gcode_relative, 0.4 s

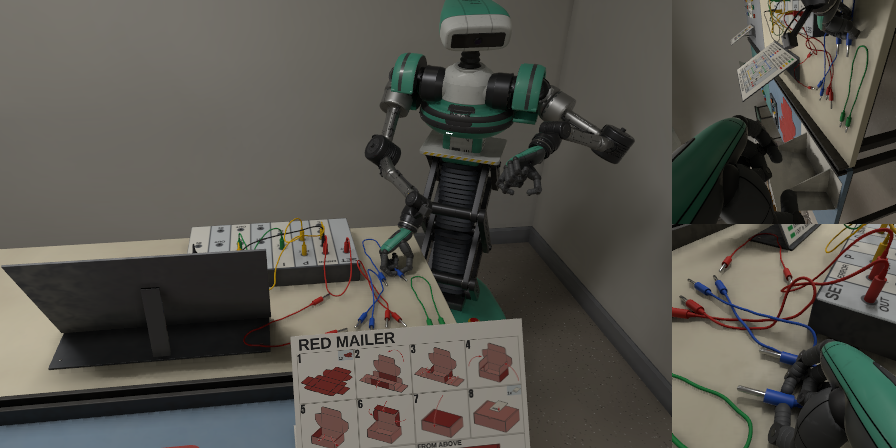R 671 -20 -1, 37 36 -86, 60 -80 -8, 1, tips 17 34 106, 20 57 107, 6 44 71, -10 40 63, -21 39 57. L 592 266 272, 76 28 -58, -35 94 -1, 18, tips 17 -24 106, 17 -70 107, 7 -44 74, -10 -41 66, -21 -39 59. Base. Camera 2020 352 924, -81 -34 -48, -39 92 0

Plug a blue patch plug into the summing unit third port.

T1 G91 G1 X-2.3 Y-0.9 Z44.0 A-6.1 B1.9 C6.5 S0.6
T1 M100 (thumb) -1.4 -9.0 6.1
T1 M100 (index) -1.9 7.5 6.1
T1 M100 (middle) 0.1 0.1 -4.8
T1 M100 (ring) 0.2 -0.2 -3.9
T1 M100 (little) -0.1 0.1 -2.5
